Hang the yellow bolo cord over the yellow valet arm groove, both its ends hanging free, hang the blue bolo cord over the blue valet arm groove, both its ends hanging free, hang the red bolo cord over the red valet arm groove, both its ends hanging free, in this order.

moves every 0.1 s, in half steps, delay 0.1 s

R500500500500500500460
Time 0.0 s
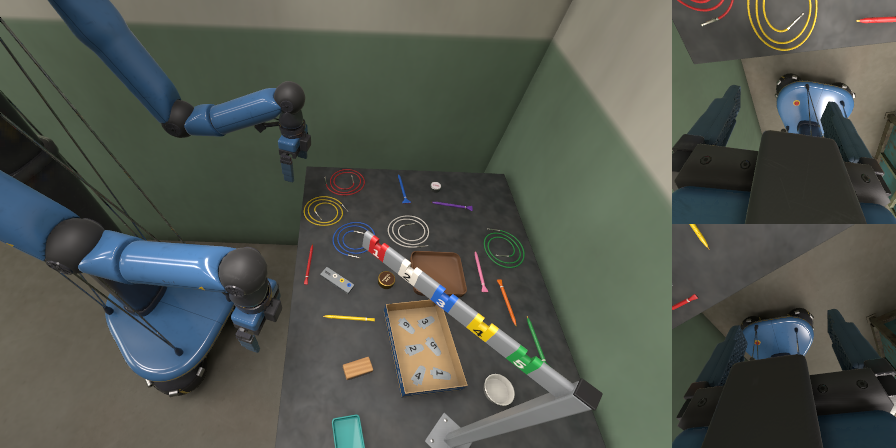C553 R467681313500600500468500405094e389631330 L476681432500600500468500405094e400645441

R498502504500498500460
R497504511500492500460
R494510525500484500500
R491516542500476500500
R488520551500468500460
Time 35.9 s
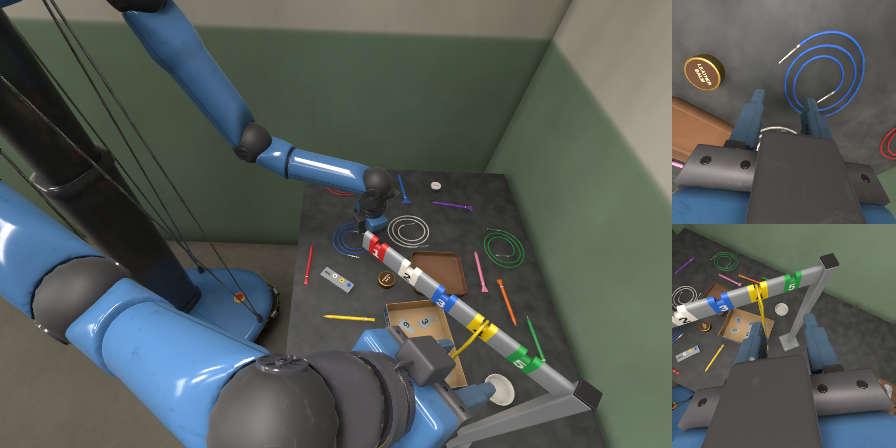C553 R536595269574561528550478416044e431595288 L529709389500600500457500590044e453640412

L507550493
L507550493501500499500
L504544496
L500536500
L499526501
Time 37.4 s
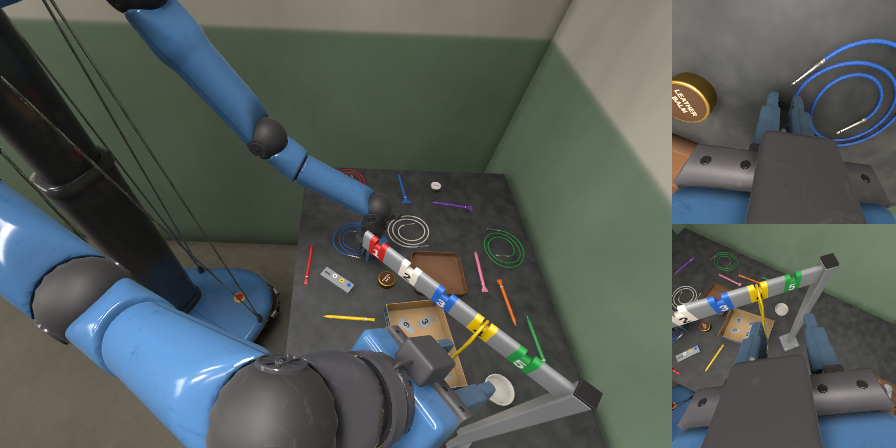C553 R537595269574561528550478416044e431595288 L531727385500600501458500591014e462634408

L490496521
L491504517
L496510507
L500512500
L501510499
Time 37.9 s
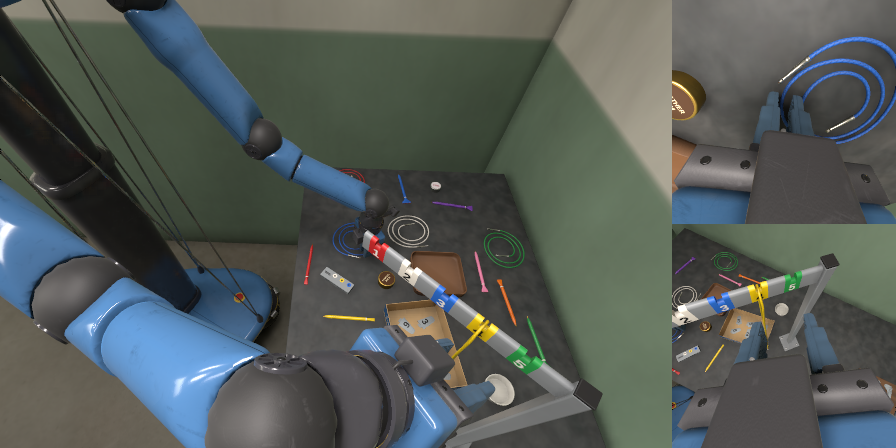C553 R536594269574561528550478416044e431595288 L530727389500600500458500591014e460635410

hold
L500502500
L499502501500500500486
hold
hold
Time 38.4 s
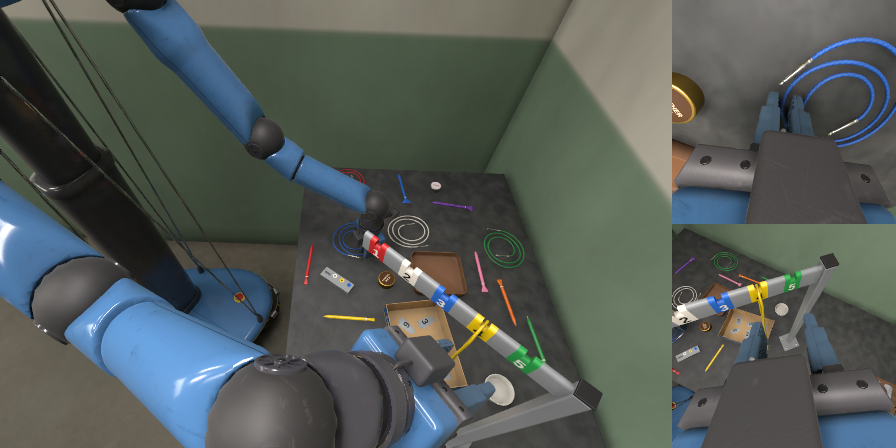C553 R536595269574561528550478416044e431595288 L530728388500600500458500591014e461635409

hold
hold
hold
L499498501
L499492501
L500482500
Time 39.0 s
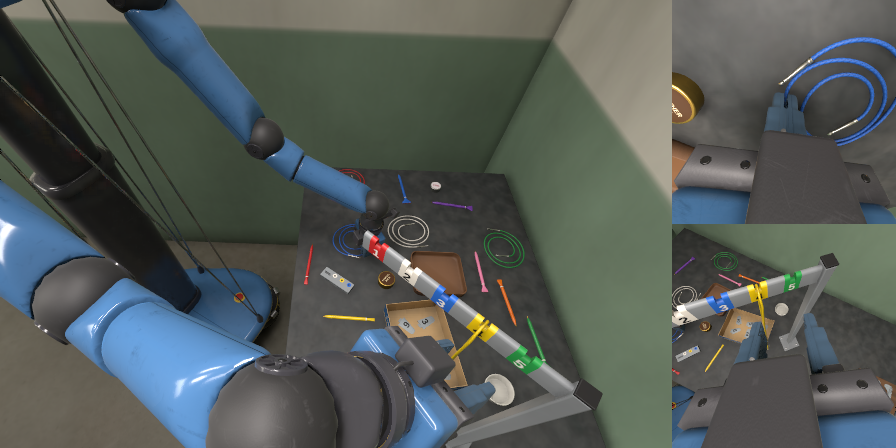C553 R537595269574561528550478416044e431595288 L530728388500600500458500591002e460636410

L500474500499500499500
L500468500496498498500
L499462501494496500500
L499454501493496498500
L497450503492494497500
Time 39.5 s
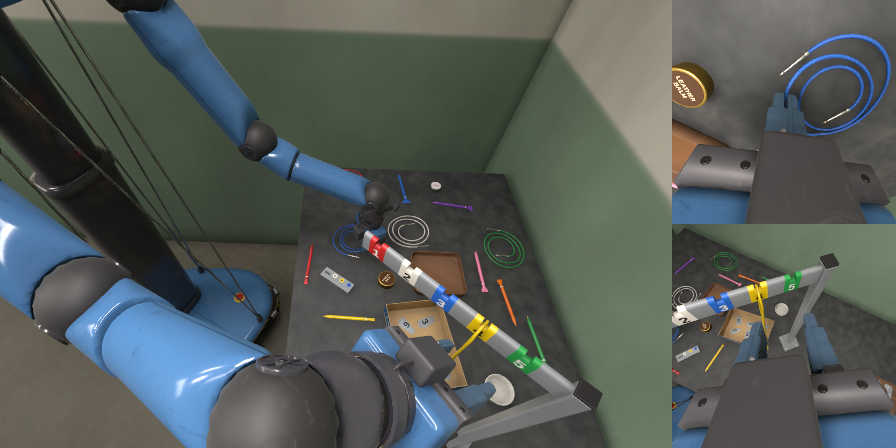C553 R536595269574561528550478416044e431595288 L530718389502600496456504590002e454640412

L497444503489494497500
L498436504486492497500
L497428506483490497500
L496422504482490495500
L496414507479490495500
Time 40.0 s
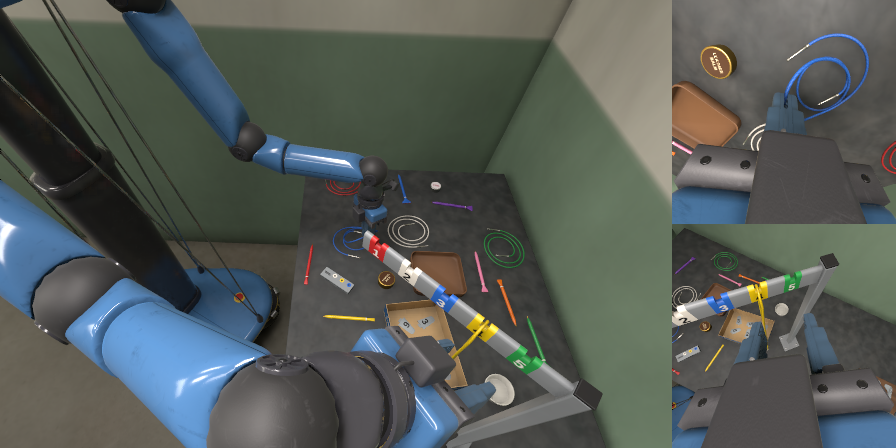C553 R537595269574561528550478416044e431595288 L529702390506599484450517585002e447644417

L496408507475488497500
L496404507472488497500
L496402507470488495500
L496400507469486494500
L494400506468486495500
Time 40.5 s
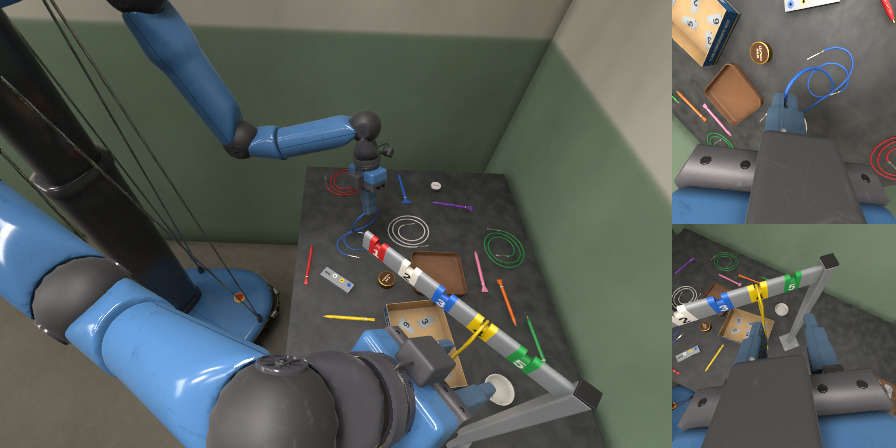C553 R537595269574561528550478416044e431595288 L528675391514591461442540571002e443646422

L491400505469486496500
L491398505468488498500
L494396503468490498500
L494396500469490499500
L492398494470490501500
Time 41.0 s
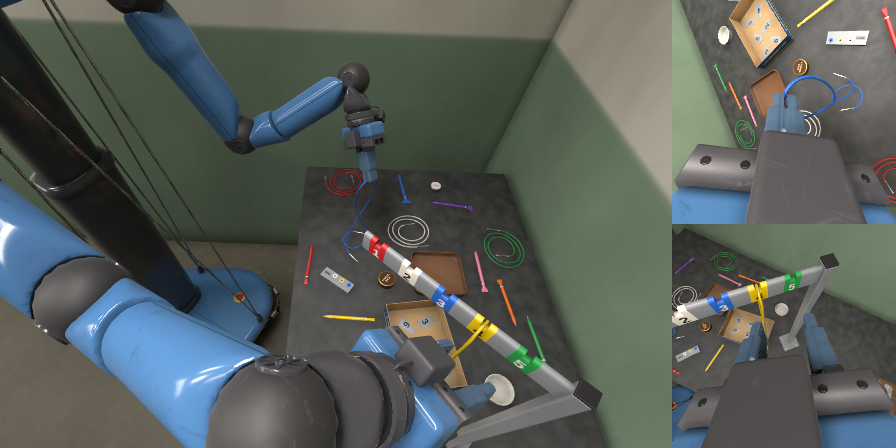C553 R536595269574561528550478416044e431595288 L526646393523575438436560548002e445645427

L492398488472492499500
L491400481474492502500
L489404474474492505500
L487410466479496507500
L487416460480496508500
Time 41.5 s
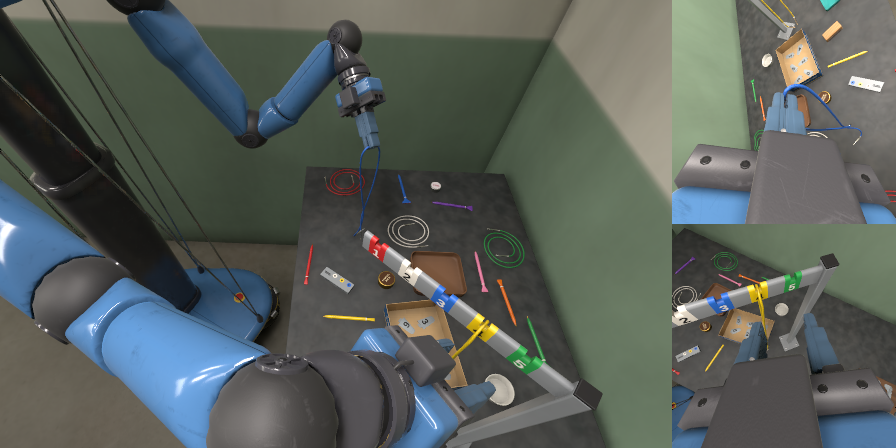C553 R536595269574561528550478416044e431595288 L523619388528558423431568526002e453641428

L486424453481496509500
L483434444486498511500
L482442435487500512500
L482450429488502514500
L479460423493502515500
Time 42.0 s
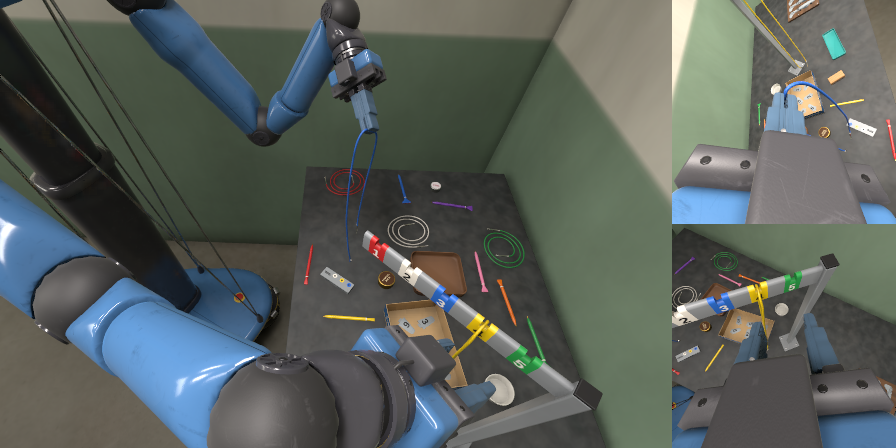C553 R537595269574561528550478416044e431595288 L519600372524549416424563515002e461637422

L479468417495502515500
L479476417497504514500
L478482422497504514500
L479488426498504513500
L479494432500504511500
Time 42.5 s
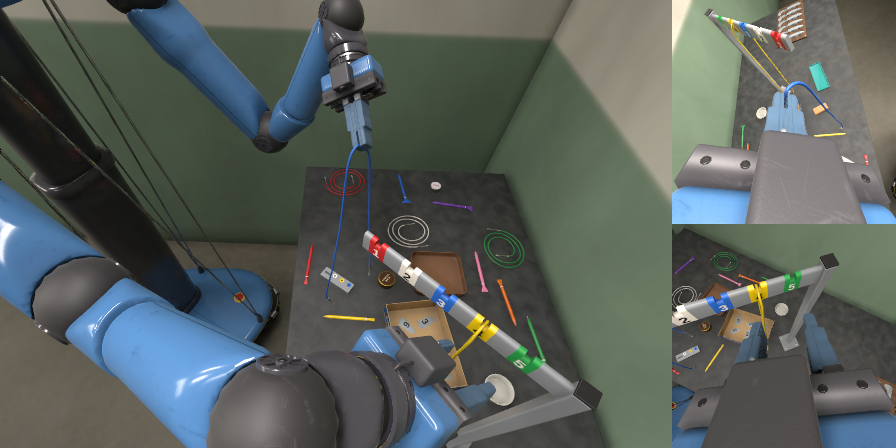C553 R537595269574561528550478416044e431595288 L513593350514549414416551516002e465632410

L482498440500504511500
L484500446500504511500
L486502453501504510500
L487502460501504507500
L489504469501502504500
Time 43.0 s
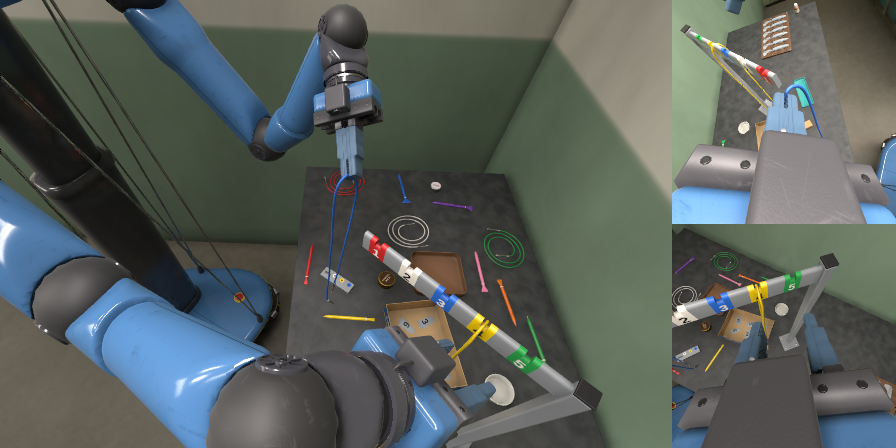C553 R537595269574561528550478416044e431595288 L508593333505551414411542520002e465630401

L492502474500502503500
L493500481500500503500
L493500490500500503500
L496500496
hold
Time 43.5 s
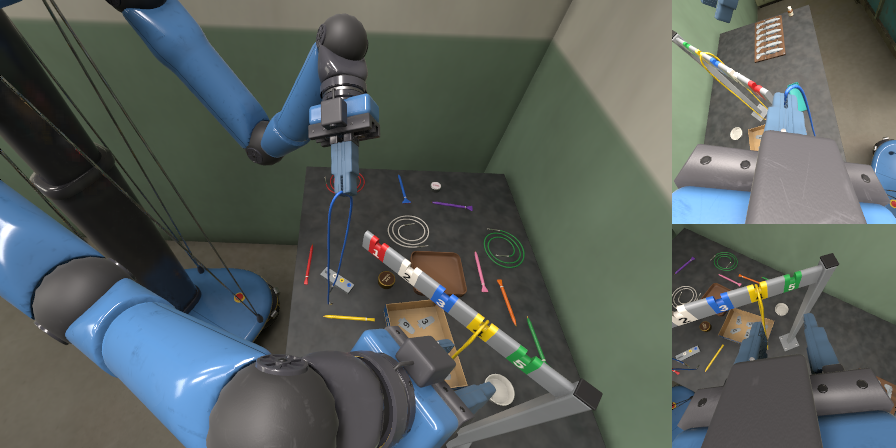C553 R536595269574561528550478416044e431595288 L506593328503551414410540520002e464629399

hold
hold
hold
L503502497
L506506494
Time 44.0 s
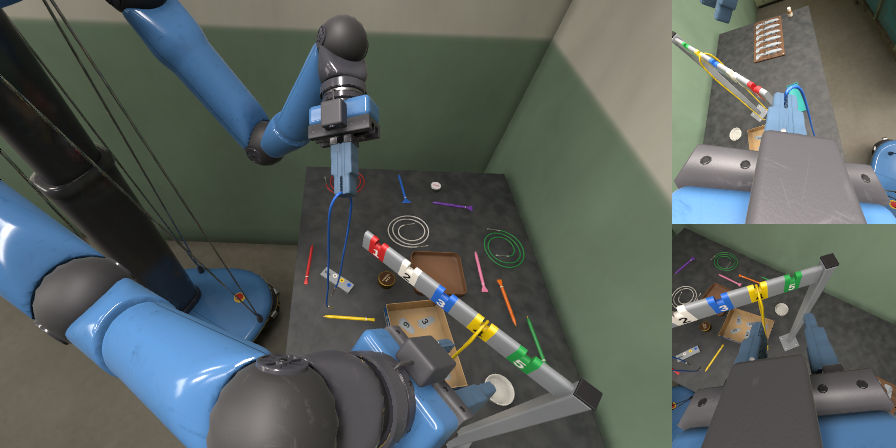C553 R537595269574561528550478416044e431595288 L507593328503551414410540520002e464629399

L510508488
L516510482
L522510476
L528506471
L535502464
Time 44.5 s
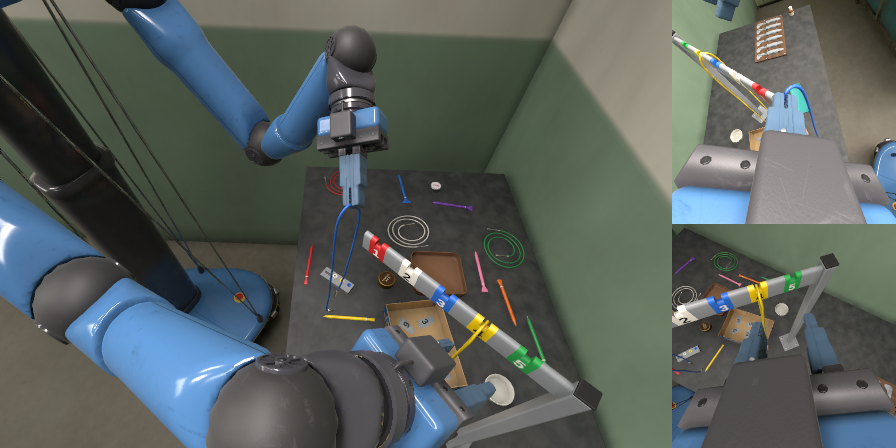C553 R536595269574561528550478416044e431595288 L511596323503551414410539521002e465628396

L541500461
L545498460
L546500456
L546500456
L546498456
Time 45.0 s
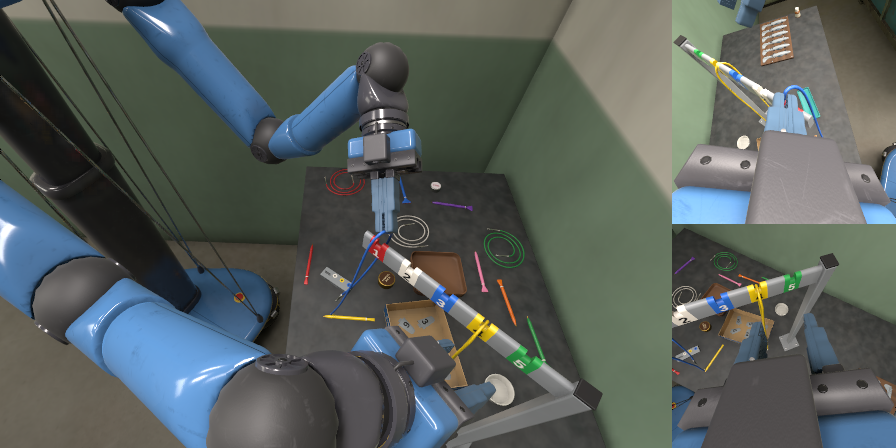C553 R537595269574561528550478416044e431595288 L523596311502551414410539521002e471620390

L545498457
L542498460
L538498464
L532498470
L525498477
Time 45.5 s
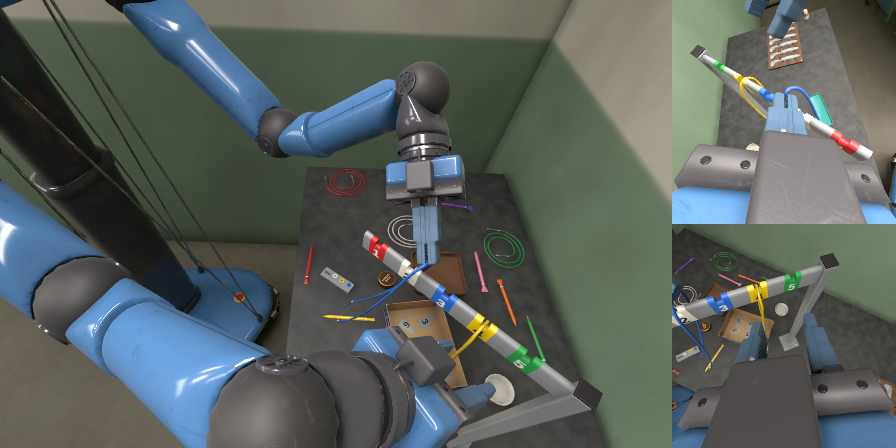C553 R537595269574561528550478416044e431595288 L535596300502551414410539521002e477610385

L520498483
L513498490
L507498493
hold
L500498500
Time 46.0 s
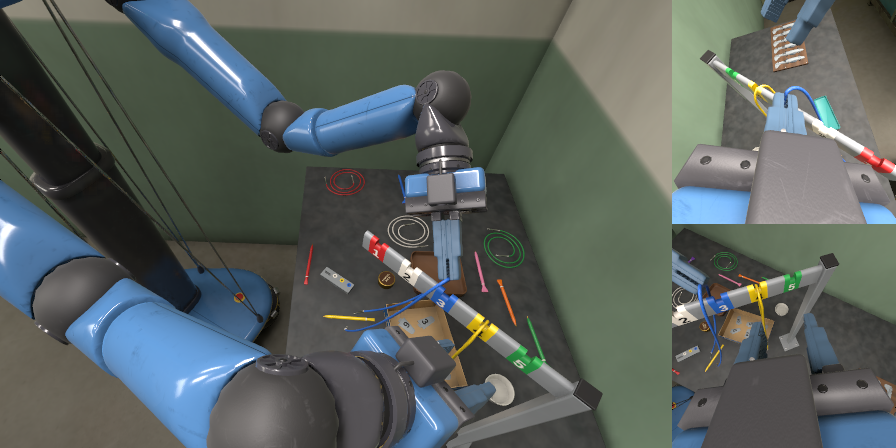C553 R537595269574561528550478416044e431595288 L539596296503551414410539521002e478606383

hold
hold
hold
hold
hold
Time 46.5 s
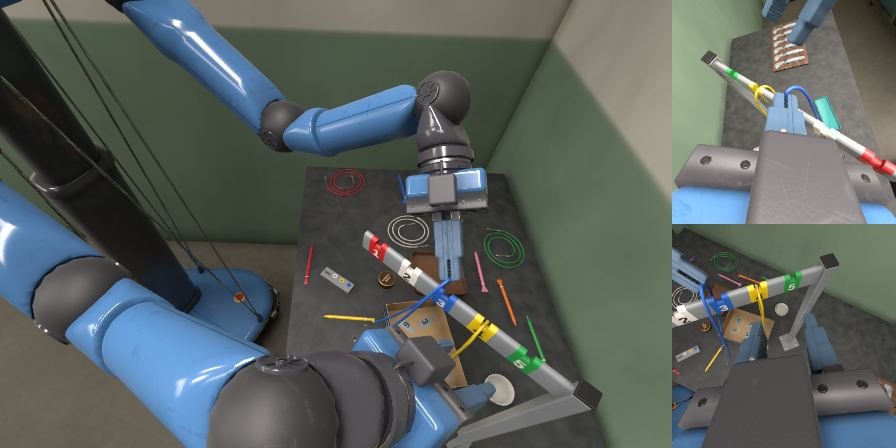C553 R537595269574561528550478416044e431595288 L539596296503551414410540520002e478606383

hold
hold
hold
hold
hold
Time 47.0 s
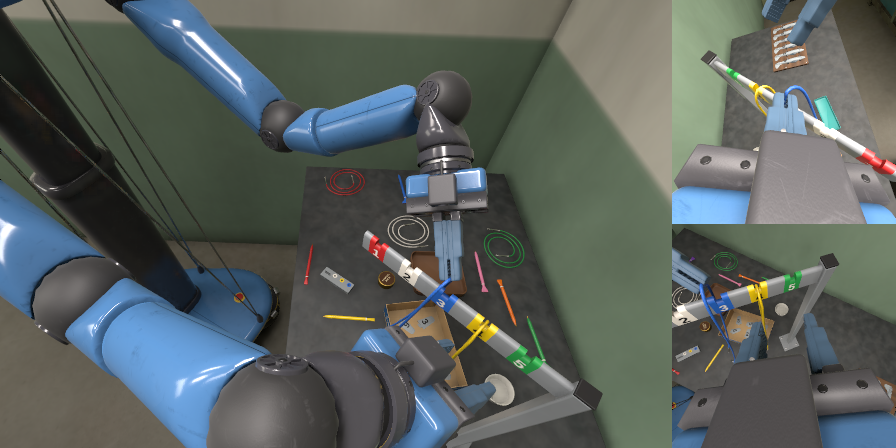C553 R537595269574561528550478416044e431595288 L539596296503551414410540520002e478606383

hold
hold
hold
hold
hold
